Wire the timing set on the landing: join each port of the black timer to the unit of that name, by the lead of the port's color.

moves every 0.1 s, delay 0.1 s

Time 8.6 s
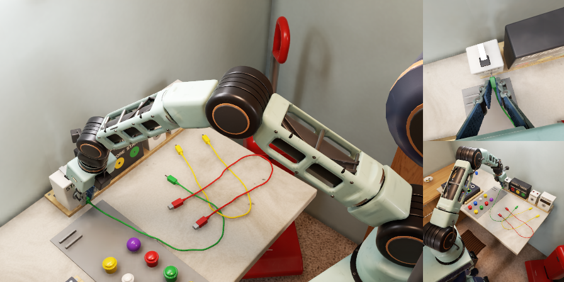C545 R422742443471593523564500577013e512633400

R490500509
R490500509
R491500508
hold
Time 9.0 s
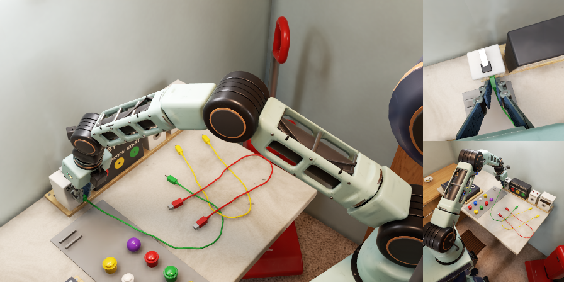C545 R420742445473593523564500577013e511636402

R492500507
R496500503
R500500500
R501500499
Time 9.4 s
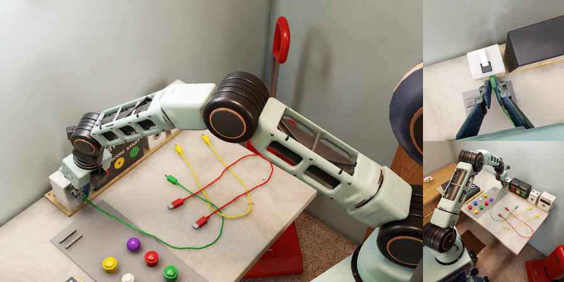C545 R421742445471593523564500577013e512634401

hold
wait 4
R502499499
hold
hold
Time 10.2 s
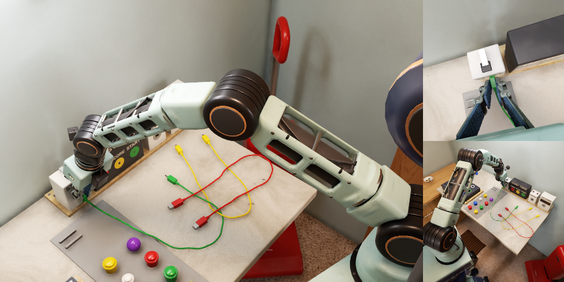C545 R421742445471593524564500577013e512633401

R501499500500500500500
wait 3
R500500500
hold
hold
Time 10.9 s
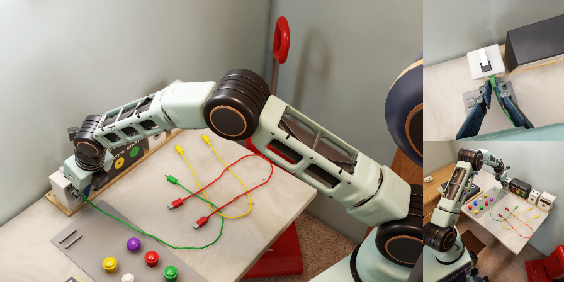C545 R421742445471593524564500577013e512634401

hold
R500500500500500500515
hold
hold
hold
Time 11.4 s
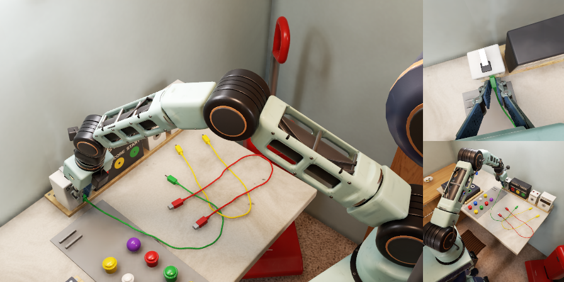C545 R421742445471593524564500577025e512634401

hold
hold
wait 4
R507486499500501499500
R516475501
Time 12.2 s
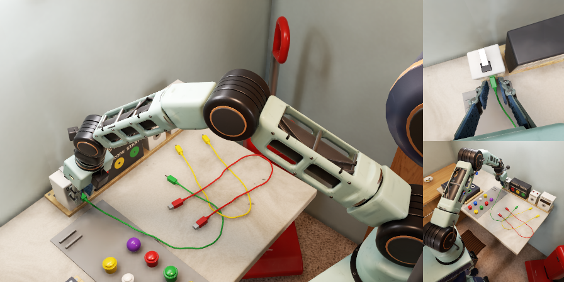C545 R422740445471593524564500577028e513632400

R527479514500504500500
R535494529500507500500
R538501538500508500500
R538502537500507500500
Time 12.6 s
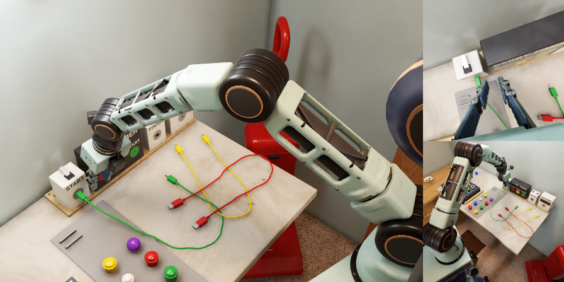C545 R435735455473593526570500571028e520623403

R539502538500508499500
R539501538500508499500
R538502537500508500500
R539502538500508500500
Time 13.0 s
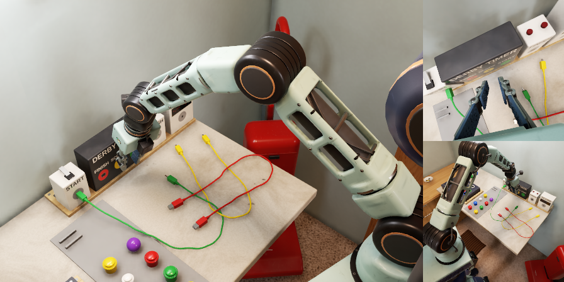C545 R452736471476593529578500562028e526620410

R538503538500508499500
R537505537500508499500
R536510535500508500500
R536515535500508500500
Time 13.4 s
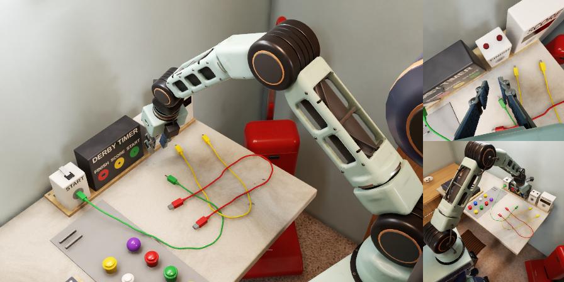C545 R469738488480593532585500553028e532620418

R530517529500507500500
R523516522500505500500
R512510512
R503502504
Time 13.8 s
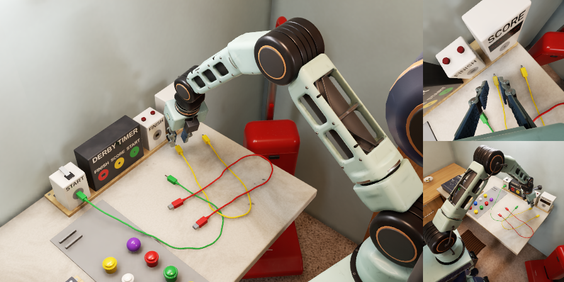C545 R479745498483593532589501546028e534623424

hold
hold
R500510500
R500519500501499499500
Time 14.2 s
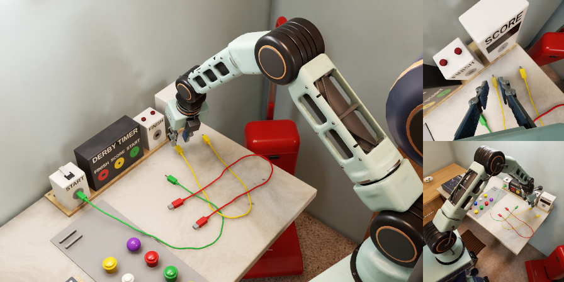C545 R479746498483593533589500546028e534624424

R500522500
R500516500
R500510499
R500505500
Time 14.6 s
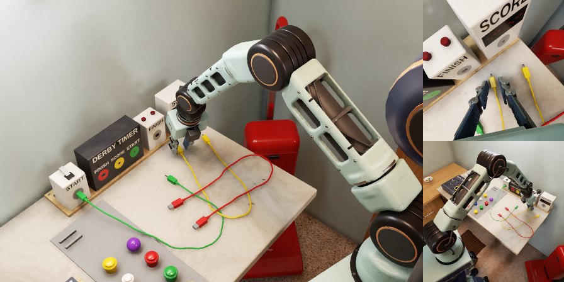C545 R479753498483593533588499547028e531628426

hold
R500501500
R500500500500500500472
hold
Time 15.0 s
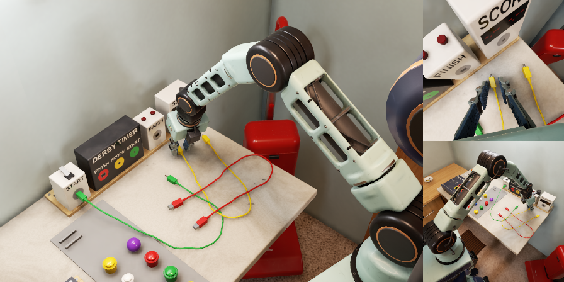C545 R479754498483593533588499547028e531629426

R500500500
hold
hold
hold
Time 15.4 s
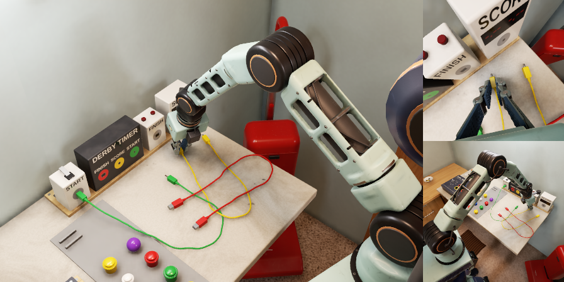C545 R479754498483593533588499547013e531629426

hold
hold
R505485505500497501500
R511472511500493501500
R518473517499488501500
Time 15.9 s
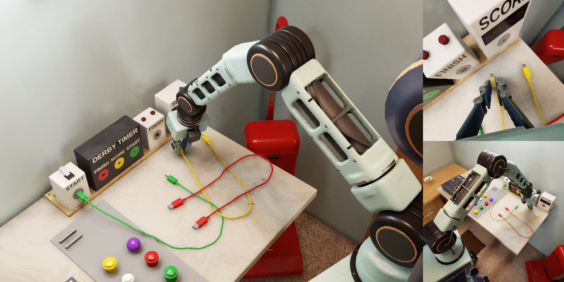C545 R480750499482592533587499550013e536625427

R521482521499484501500
R521489524500482501500
R518492525501482501500
R506497523500486501500
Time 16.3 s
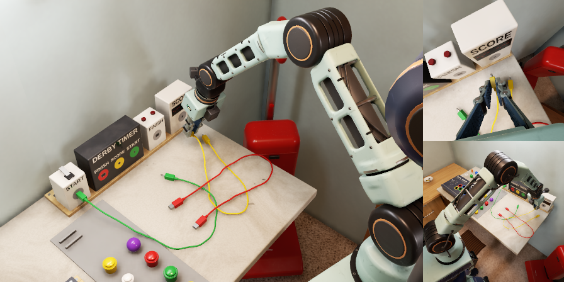C545 R489743508474593527572500569013e554624439

R496501522500490501500
R494502514
R497500504501498500500
hold
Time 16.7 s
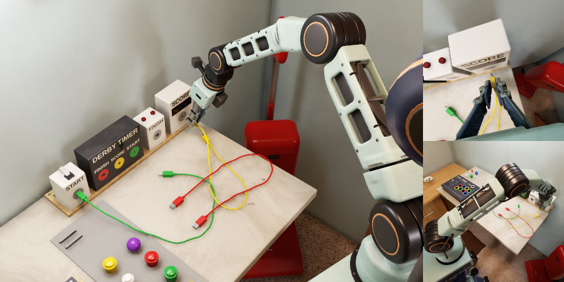C545 R488743515470593523563501578013e557629444

hold
hold
R499500502499501500500
R497500504
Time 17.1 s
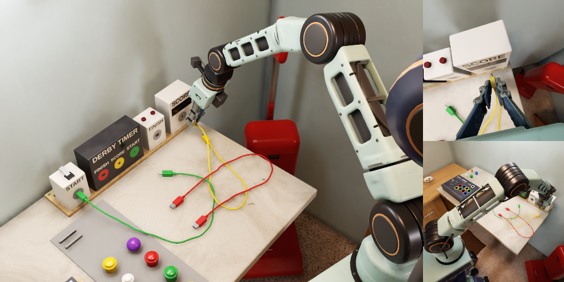C545 R488743515470593524563500578013e557630444

R495500505
R494500505
R493500505
R493500506
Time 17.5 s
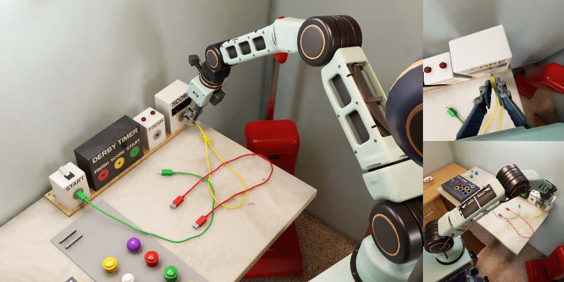C545 R486743517471593523563501577013e555632445

R492501507
R491501509
R490501509
R491501508
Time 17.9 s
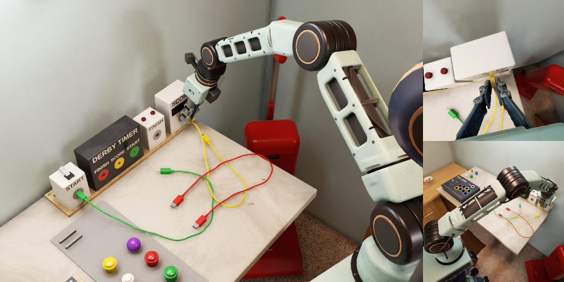C545 R484742519471593522563501578013e553635446

hold
R493501507
R497501503
R501501500
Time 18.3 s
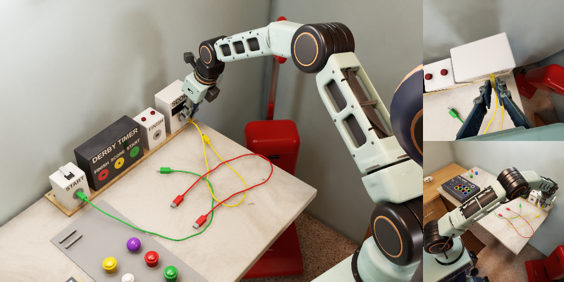C545 R484742519472593522563501577013e553635446

R501501499
R501501500
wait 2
R501501499
R502501499
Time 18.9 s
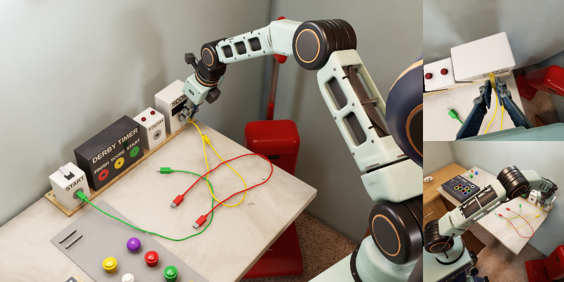C545 R484742519470593523563501577013e554633445

hold
hold
hold
R500500500500500500500
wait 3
R500500500500500500515
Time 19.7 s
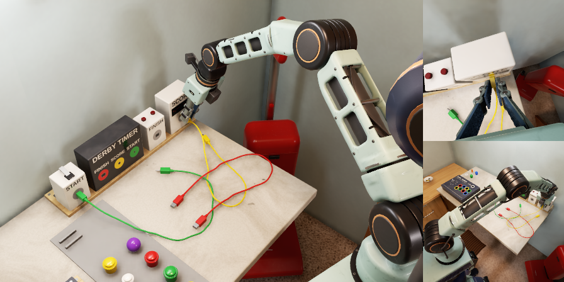C545 R484742519470592524563501577013e554633445

hold
hold
hold
hold
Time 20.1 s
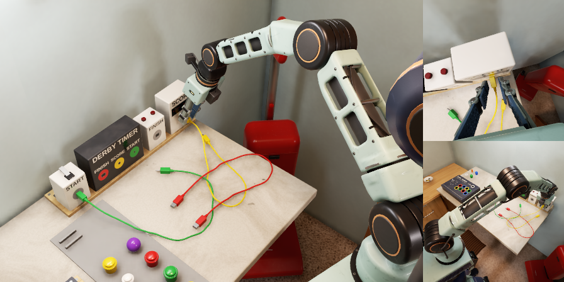C545 R484743519470592524563501577028e554633445

hold
R505487492499497499500
R509475482499492499500
R505480469500480500500
R498494458500468500500
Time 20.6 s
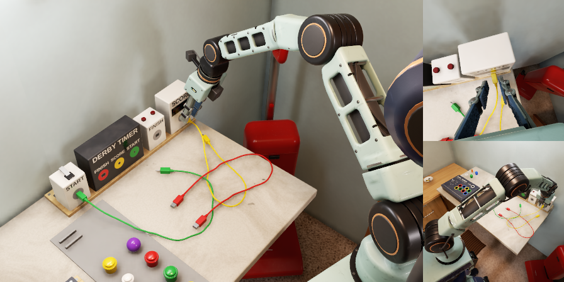C545 R486736513469593520556501583028e560626443

R495501454500463500500
R494501452500462500500
R494501452500462500500
R495502453500462500500
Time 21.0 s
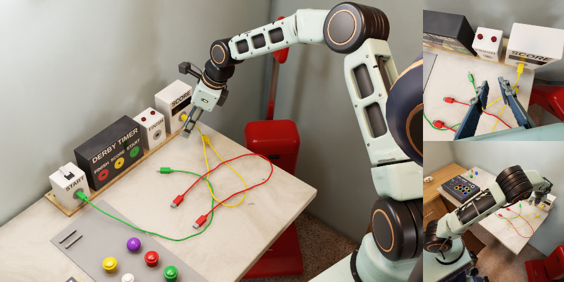C545 R484736491463593499497500600028e570626446

R495503452500462500500
R495505451500462500500
R495510451500463500500
R495513451500463500500
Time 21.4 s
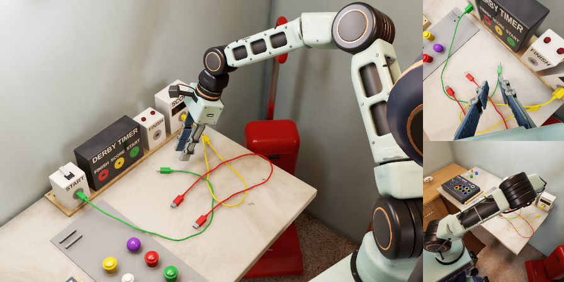C545 R483738472469593482449499586028e571630448

R496515456499469500500
R497515466499477500500
R498510482500488500500
R500503494500496500500
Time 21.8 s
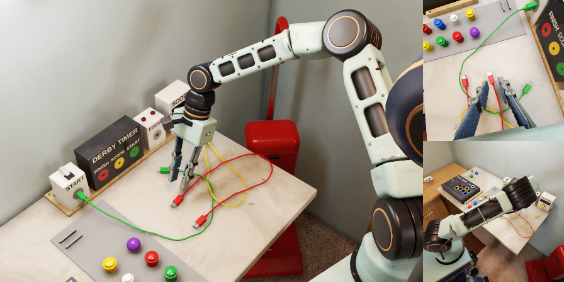C545 R481744455479593470419500558028e567635450

hold
hold
R499500501
hold
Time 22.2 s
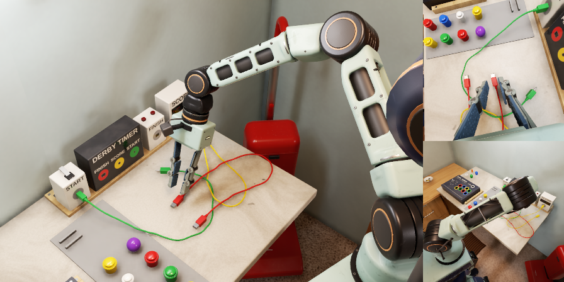C545 R481744455479593470418500557028e567635450

R500506500
R500517499501499500500
R500523499
R500523499
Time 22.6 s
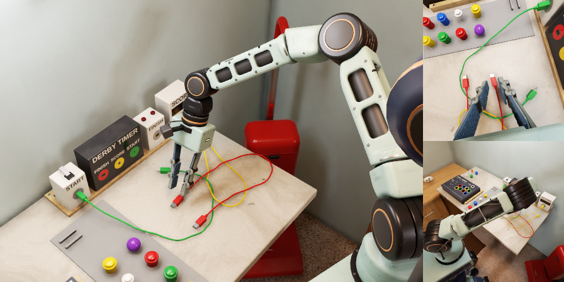C545 R481749455480593471417500556028e565638451

R500516500501500500500
R500510500
hold
hold
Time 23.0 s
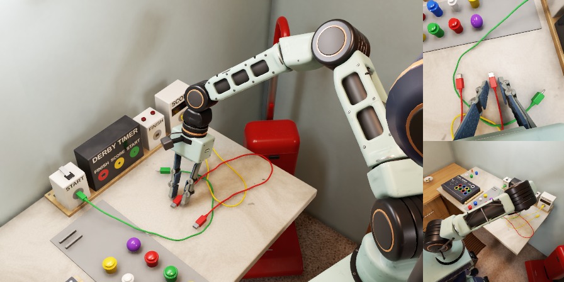C545 R481755455480594471417500556028e564640452

R500500500500500500472
hold
hold
hold
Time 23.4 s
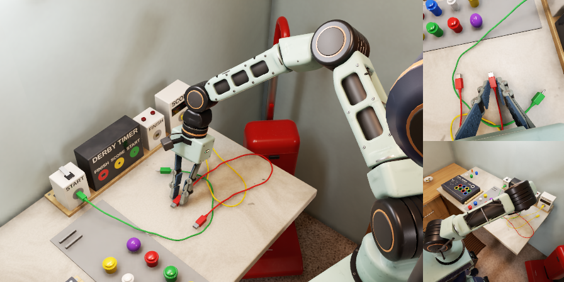C545 R481755455480594471417500556016e564640452

hold
hold
hold
hold
R499485507500506500500
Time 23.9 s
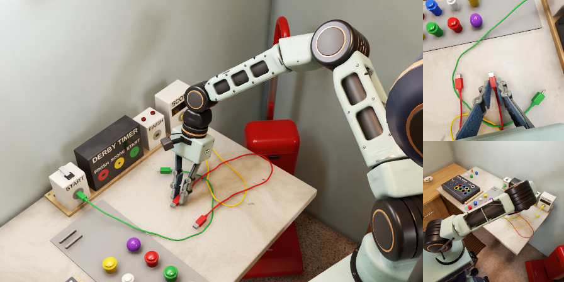C545 R481755455480594471417500556015e564640452

R498472515499514500500
R498472522499524500500
R497481527499532500500
R496489529499536500500
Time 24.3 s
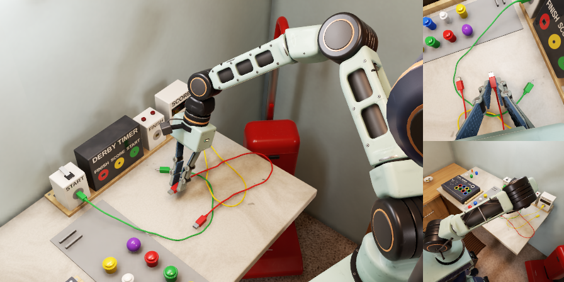C545 R480746462473593477435500576015e567632449

R496495529499537500500
R496498528500537501500
R496498528500537500500
R497498528500537500500
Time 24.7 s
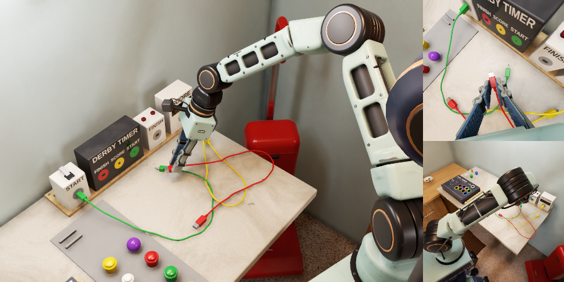C545 R478743474463593494485500599015e564625443

R497498528500537500500
R496499528500537500500
R493499529501536500500
R488500526501529500500
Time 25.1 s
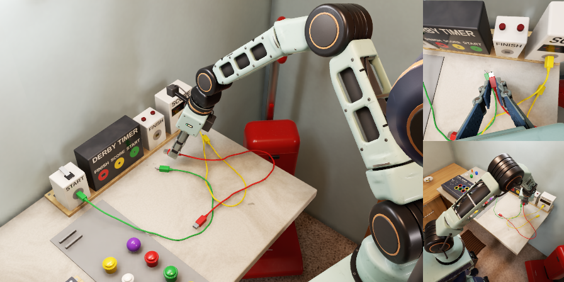C545 R476742487465593514540501592015e552621435

R485502522501522500500
R490503513501512500500
R496501504501504500500
R500500500500501500500
